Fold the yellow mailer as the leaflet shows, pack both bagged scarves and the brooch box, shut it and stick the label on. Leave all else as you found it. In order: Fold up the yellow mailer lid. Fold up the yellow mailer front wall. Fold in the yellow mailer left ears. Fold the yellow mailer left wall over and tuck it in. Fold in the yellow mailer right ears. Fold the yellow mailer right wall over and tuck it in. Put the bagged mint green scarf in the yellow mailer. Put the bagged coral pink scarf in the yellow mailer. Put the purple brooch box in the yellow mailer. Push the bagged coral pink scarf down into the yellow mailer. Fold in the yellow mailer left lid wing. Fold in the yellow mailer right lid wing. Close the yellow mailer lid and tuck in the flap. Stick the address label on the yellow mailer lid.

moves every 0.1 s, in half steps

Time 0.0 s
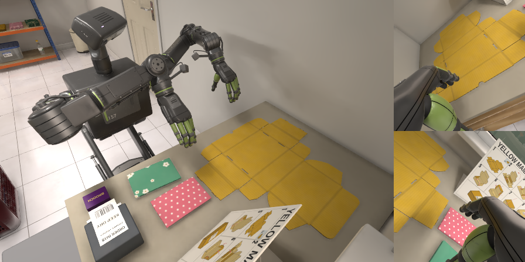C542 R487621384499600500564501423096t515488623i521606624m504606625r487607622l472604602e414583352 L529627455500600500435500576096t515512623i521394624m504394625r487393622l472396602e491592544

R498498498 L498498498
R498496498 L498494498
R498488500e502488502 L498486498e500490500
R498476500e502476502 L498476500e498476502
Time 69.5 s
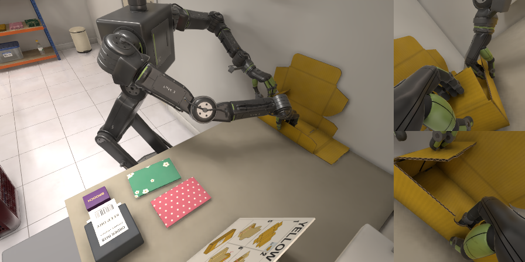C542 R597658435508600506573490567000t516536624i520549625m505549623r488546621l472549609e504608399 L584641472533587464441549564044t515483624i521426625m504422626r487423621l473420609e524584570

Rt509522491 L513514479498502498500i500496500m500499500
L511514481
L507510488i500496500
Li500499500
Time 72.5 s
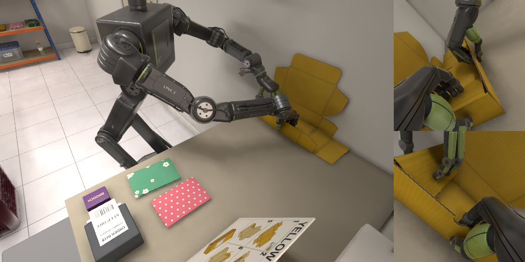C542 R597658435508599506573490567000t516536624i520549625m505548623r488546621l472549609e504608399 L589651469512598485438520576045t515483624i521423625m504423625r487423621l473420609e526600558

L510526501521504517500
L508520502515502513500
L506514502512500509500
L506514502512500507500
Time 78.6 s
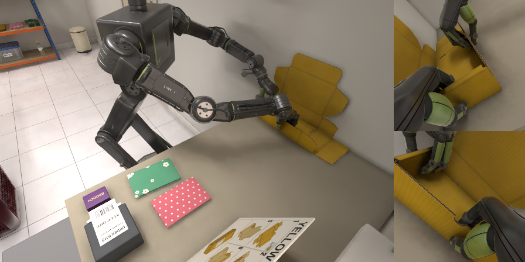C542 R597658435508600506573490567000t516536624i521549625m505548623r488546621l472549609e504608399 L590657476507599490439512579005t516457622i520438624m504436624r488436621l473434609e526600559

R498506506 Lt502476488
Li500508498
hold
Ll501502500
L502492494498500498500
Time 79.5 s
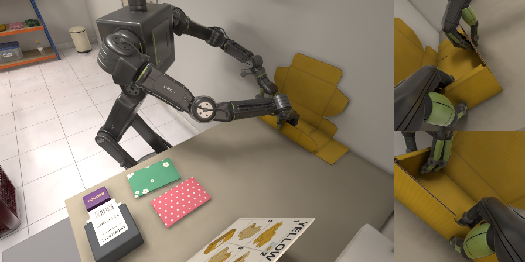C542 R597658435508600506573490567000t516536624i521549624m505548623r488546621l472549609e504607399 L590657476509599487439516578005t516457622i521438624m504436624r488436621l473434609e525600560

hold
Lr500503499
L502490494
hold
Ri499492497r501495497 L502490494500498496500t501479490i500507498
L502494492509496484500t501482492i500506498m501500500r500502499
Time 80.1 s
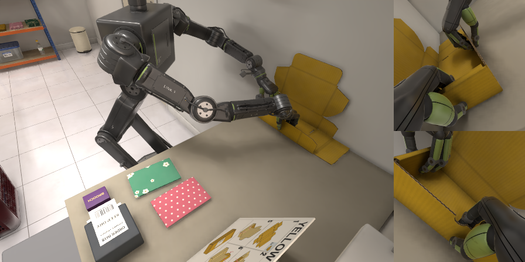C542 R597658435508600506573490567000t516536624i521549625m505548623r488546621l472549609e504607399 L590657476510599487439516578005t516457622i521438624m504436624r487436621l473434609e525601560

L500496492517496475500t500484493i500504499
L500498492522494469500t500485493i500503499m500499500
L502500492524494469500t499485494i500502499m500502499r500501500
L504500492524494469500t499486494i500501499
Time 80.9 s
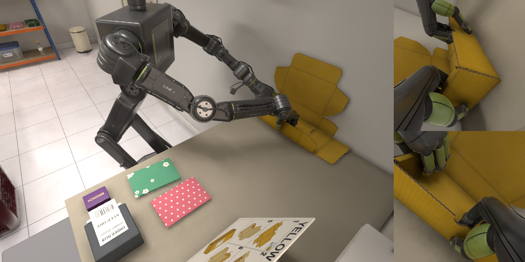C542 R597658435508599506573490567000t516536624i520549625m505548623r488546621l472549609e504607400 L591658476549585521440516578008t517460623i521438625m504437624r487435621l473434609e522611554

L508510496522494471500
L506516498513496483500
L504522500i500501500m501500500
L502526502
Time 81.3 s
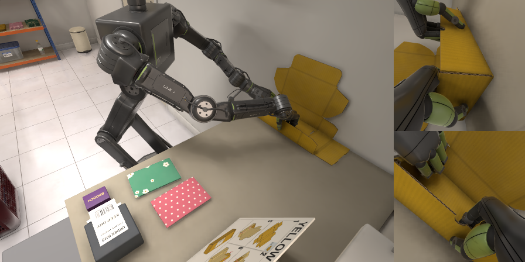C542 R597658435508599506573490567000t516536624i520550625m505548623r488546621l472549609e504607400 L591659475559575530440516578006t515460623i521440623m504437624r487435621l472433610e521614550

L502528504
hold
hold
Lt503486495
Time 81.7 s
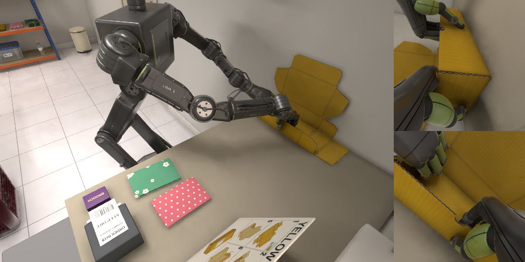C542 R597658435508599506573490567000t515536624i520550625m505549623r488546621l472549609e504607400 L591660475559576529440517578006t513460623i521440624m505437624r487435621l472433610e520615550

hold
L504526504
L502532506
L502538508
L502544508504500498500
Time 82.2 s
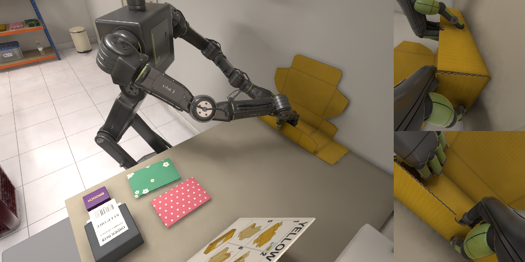C542 R597658435509599506573490567000t515536624i520550625m505549623r488546621l472549609e504607400 L591660475559576529440517578006t512460623i521440624m505437624r487435621l472433609e520615550

L499546510
L499546510t505485495
hold
hold
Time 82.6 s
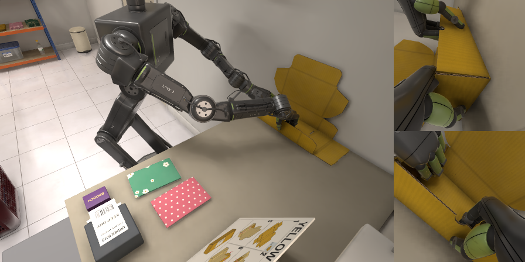C542 R596658435509599506573490567000t515536624i520550625m505549623r488546621l472549609e504607400 L591661475558576528439518577007t511460623i521441624m505437624r487435621l472433609e520615550

Rt507526489i499489495m500496498 L502530508504502506500t506482493i499503499m500501500
Rt508530486i499486494m500494497r501494497 L502516504501504514500t507474488i499507497m500503499r501503500
L504502500499506516500t508473487i499508496m500504498l501503499
Rt508531485i501488495 L506490496497506518500t508473487i500509496m500504498
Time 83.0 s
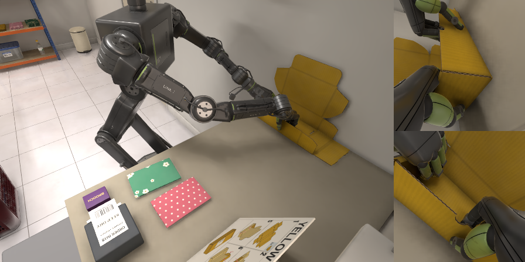C542 R597658435508599506573490567000t515536624i517549625m504548623r488545621l472549609e504607400 L591660475549583526439511579004t511458622i520440623m505438623r488436621l473434609e522612551

Ri502490495m501496497r502493496 L506486496491504526500r500504499l500502500
L504488496486502531500i500510497l499500500
Ri502489495 L504490496486500533500l499500500
Rm500494497r501494497 L502490496486500535500m500503499l500501500
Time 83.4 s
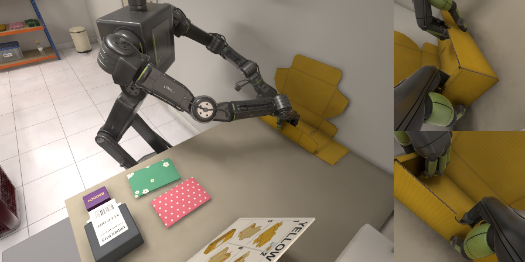C542 R597658435508600506573490567000t516537624i521550625m505548622r488546621l472549609e504607399 L591660475528594519438503578004t512458623i521440624m505438623r488437621l473435609e526607552

R496502508i500487494 L502492496484502535500
R494500506500500504500i498485493 L502492496484502535500
R494498502498500504500i499486493m500495497r502493496 L502494496484502537500t505473487m500503500l500501500
R490496499498502504500i502488495 L498494496484502535500i500511495
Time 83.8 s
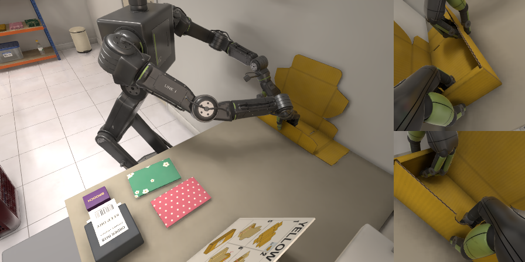C542 R597658435506600504573493568000t516537623i518550625m504548623r488546621l472549609e505607399 L591660476502600508439495579004t512458623i521439624m505438623r488437621l473436609e529603551

R466496500500506502500 L474494497491506522500
R436498501500512500500t507530486i500486494 L448496495496510508500t505474487i499512495l500501500
R414500499500518498500t505530486i497483492r501494497 L434498492498516504500
R408498497502522498500i495482491 L435496488500520502500e493496518
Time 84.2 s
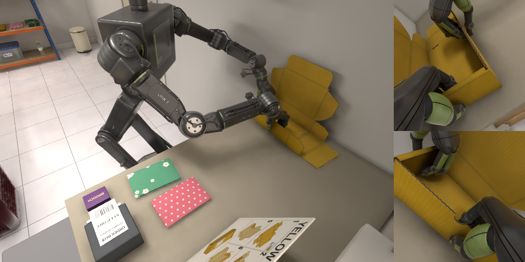C542 R583658434506600503580493560000t517537624i521550625m503548623r488546621l472549609e495617390 L582659475497600506447494584004t512458623i520439624m504438624r488437621l473436609e527602554

R410500489502526500500i497483492 L441498477500526502500t505474487l500501500
R415500479502530502500i499485493r502493496 L454500467500530502500
R419500476502532502500 L460500458498534502500
R421500474500534500500 L460498454498534502500t505474487
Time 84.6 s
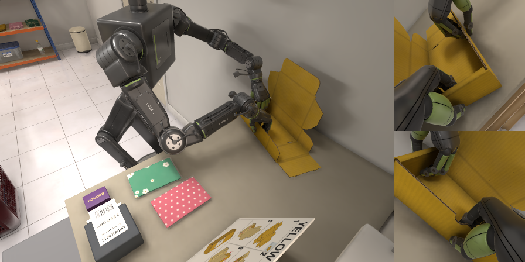C542 R565658429506600502591493541000t516537624i520550625m503548623r488546621l472549609e478627382 L573659469499600506467494594004t511458623i520439624m504438624r488437621l473437609e528602554

R421500476500534500500 L462498456500534502500
R425500478502534500500 L464498456500536502500t504474487
R433500484502536500500 L472498458500536502500
R440500491500536500500 L478498461500534502500l501501500
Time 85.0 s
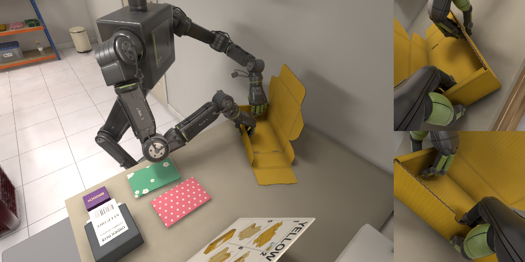C542 R550658424507600501598493517000t516537624i520550625m503548623r488546621l472549609e463633379 L568659462501600507492493599004t511458623i520439624m504438624r488437621l473437609e530603548

R448500497500534500500e461520514 L482498463498534502500
R452502501500534500500e467518520 L484498465498536502500
R454502503500536500500 L486496465500536502500
R456500504500536500500 L486496465500534502500
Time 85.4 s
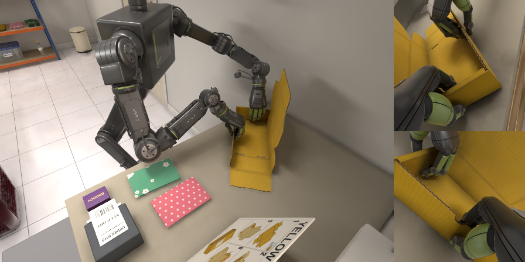C542 R540658424507600499599493491000t516537624i520550625m503548623r488546621l472549609e455638383 L567659455502600507517493598004t511458623i520439624m504438624r488437621l473437609e533603540

R458500502500532500500 L484498467500532502500
R464502502500528500500 L486498471500528502500
R478502501500518500500 L489506481500518502500
R492500502 L492516492t504474487
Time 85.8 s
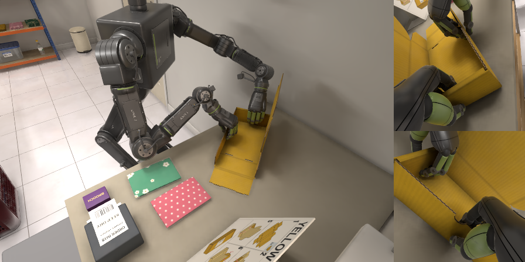C542 R534658423507600498597493476000t516537624i520550625m503548623r488546621l472549609e450641388 L566660451503600506533493594004t511458623i520439624m504438624r488437621l473437609e535603532

Rt504529486 L492522498
L492528500
L492530500t508474487i500510497l499501500
R502500500
hold
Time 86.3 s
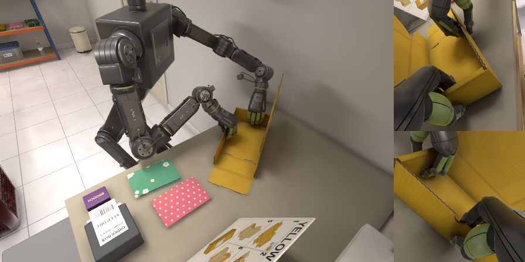C542 R534658424507600498597493475000t516537624i520550625m503548623r488546621l472549609e450641388 L566660451504600505533494594004t512458623i520440624m504438624r488437621l473437609e535604532

hold
Rt502515495i500492497m501497499r501496498
Rt500499500i500499500m500499500r500499500
Rt500498500i500502500m500502500r500502500l500502500
Rt500496500i500507501m499504500r500504500l500505500
Rt500491500i500516500m499515502r499515500l499511500
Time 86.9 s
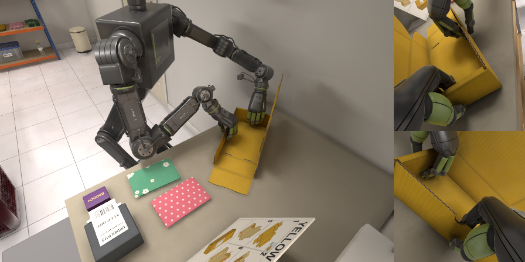C542 R534658424507600498597493475004t516533624i520552626m503552623r487549621l472552609e450641388 L566660451504600505533494594004t512458623i520440624m505438624r488437621l473437609e535604532

Rt500478500i500528498m500524502r499526501l500526500
Rt499484500i500522498r500521501
Rt499491500m501513500r501511500l501516500
Ri501503500r501508499l501507500
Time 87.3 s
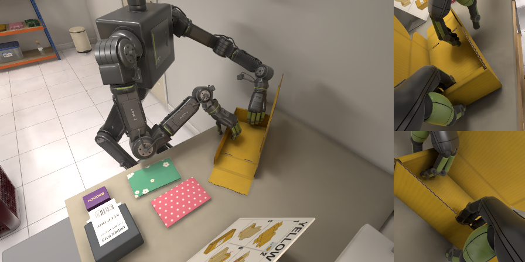C542 R534658424507600498597493475045t515516624i520577625m503575625r487572622l472577610e450641388 L566660451504600505533494594004t512458623i520440624m505438624r488437621l473437609e535604532

Rm501503500
hold
hold
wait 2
R500482498
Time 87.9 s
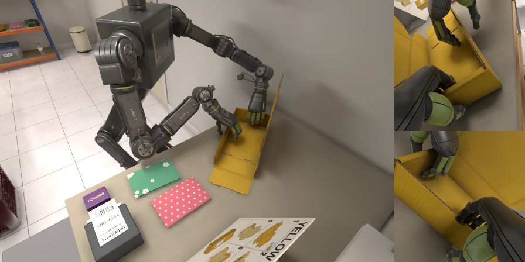C542 R534658424507600498597493475045t515516624i521577625m504577625r487577621l473579610e450641388 L566660450504600505533494594004t512458623i520440624m505438624r488437621l473437609e535604532

R500450498
R500430496
R499430488
R498448470504498502500
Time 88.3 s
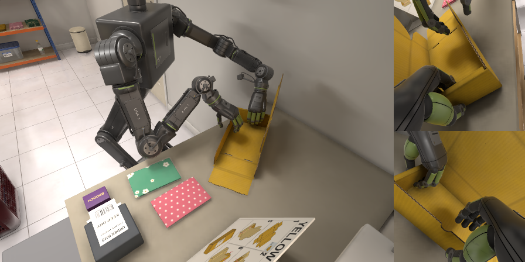C542 R534645423507600498597493475045t515516624i521577625m504577625r487577621l473579610e457640389 L566660451504600505533494594004t512458623i520440624m505438624r488437621l473437609e535604532

R493474444506496504500e494486458
R490492417508496504500e469482438
R487498399510496505500
R486500391510494505500
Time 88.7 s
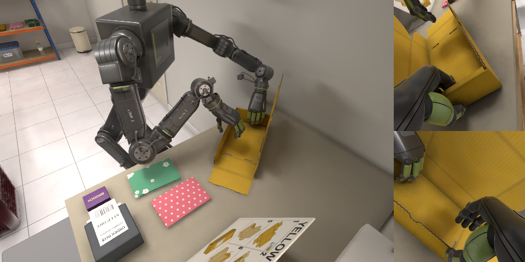C542 R531642407504600504597497478045t515516624i521577625m504577625r487577621l473579610e451636377 L566660450504600505533494594004t512458623i520440624m505438624r488437621l473437609e535604532

R486502391510494505500
R488502391510496505500
R488502393510496507500
R500506398510494507500
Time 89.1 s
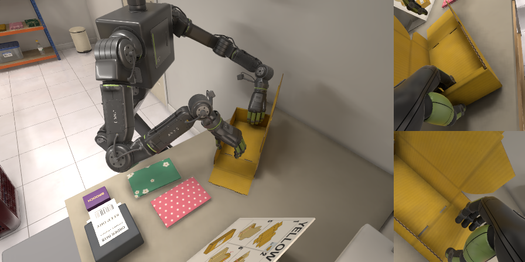C542 R528642384500599511598502482045t515516624i521577625m504577625r487577621l473579610e440629364 L566660450504600505533494594004t512458623i520440624m505438624r488437621l473437609e535604532

R519516405508494504500
R542526418506492502500
R564534435506492500500
R573536450504494498500
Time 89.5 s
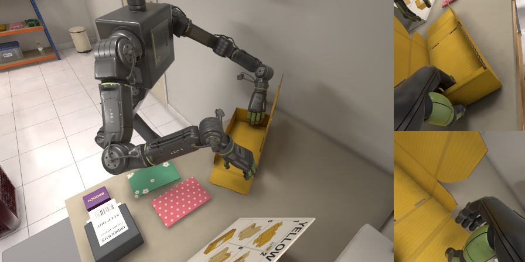C542 R536647366497599516599506488045t515516624i521577625m504577625r487577621l473579610e443624359 L566660450504600505533494594004t512458623i520440624m505438624r488437621l473437609e535604532

R568534462502494498500
R549526475
R523512489500498500500
hold
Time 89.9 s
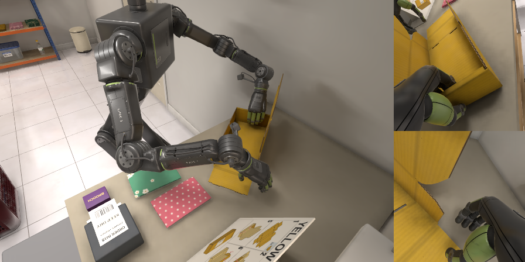C542 R547653360496598518599505491045t515516624i521577625m504577625r487577621l473579610e452623360 L566661450504600505533494594004t512458623i520440624m505438624r488437621l473437609e535604532

hold
hold
hold
R502500500
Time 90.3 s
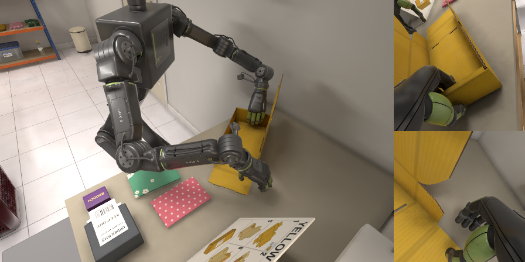C542 R546653360496598518599505491045t515516624i521577625m504577625r487577621l473579610e452623360 L566660450504600505533494594004t512458623i520440624m505438624r488437621l473437609e535604532

R504500500
R504500500
hold
hold
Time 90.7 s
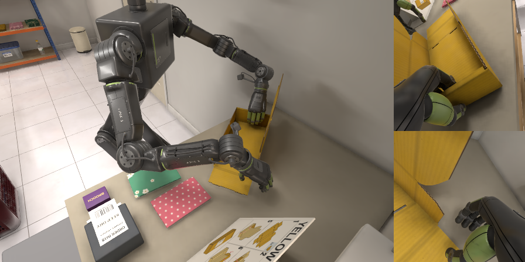C542 R547653360496598518599505491045t515516624i521577625m504577625r487577621l473579610e453623360 L566660450504600505533494594004t512458623i520440624m505438624r488437621l473437609e535604532

R513506525
R523512549
R513510551
R492506540
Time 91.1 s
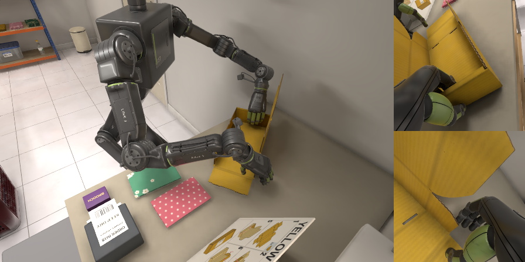C542 R549655369496598518599505491045t515516624i521577625m504577625r487577621l473579610e455626363 L566661450504600505533494594004t512458623i520440624m505438624r488437621l473437609e535604532

R466502542498502500500
R449500551494504500500
R453500562490510495500
R466502572487514489500
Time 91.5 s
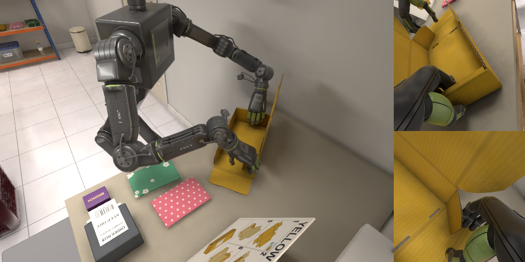C542 R540655381500599512599502485046t515516624i521578625m504577625r487577621l473579610e447630366 L566660450504600505533494594004t512458623i520440624m505438624r488437621l473437609e535604532

R488502579487518489500i500499500e485540557
R508500581489522489500i500498501
R530500576488524491500
R546498567488524491500
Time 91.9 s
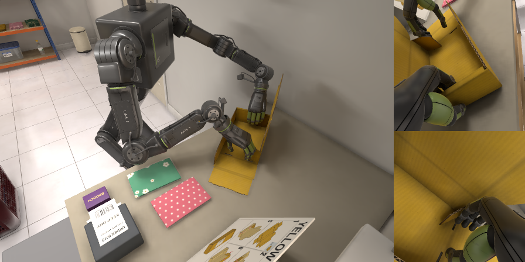C542 R544655397509600502595492469045t515516624i521576626m504577625r487577621l473579610e448638380 L566660450504600505533494594004t512458623i520440624m505438624r488437621l473437609e535604532

R559498551488518493500
R554498533488512495500
R508498504496502500500
R457498482506492504500i500501499
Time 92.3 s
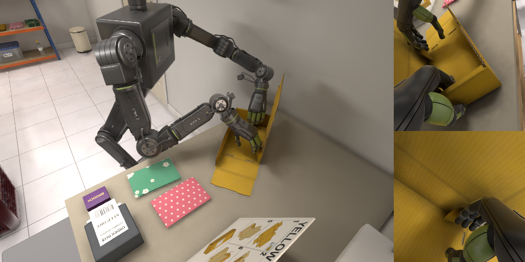C542 R549654402511599496592488463044t515516624i521576626m504576625r487577621l473579610e456640389 L566661450503600505533495594004t512457622i520439624m505438624r488437621l473437609e535604531

R436498464510486509500
R436498454507484510500
R441498443507482510500i500501500
R448498433506482508500
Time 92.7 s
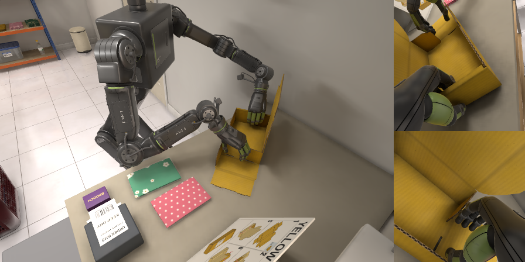C542 R535654391504600503597496475045t515516624i521577625m504577625r487577621l473579610e444637378 L566661450503600505533494594004t512457622i520439624m505438624r488437621l473437609e535604531

R454498427506484506500
R460500428506486504500
R465500444504490502500
R464502468502494502500
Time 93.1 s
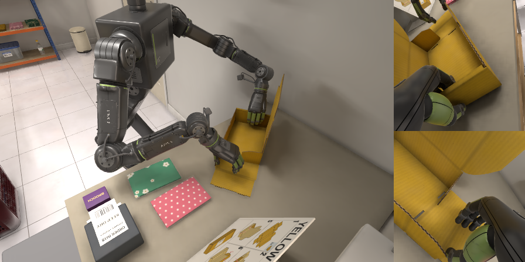C542 R526654378502600507599500484045t515517624i521577625m504577625r487577621l473579610e432630367 L566661450503600505533494594004t512457622i520439624m505438624r488437621l473437609e535604531

R452504499
R443504523
R454504534500502500500
R474502537
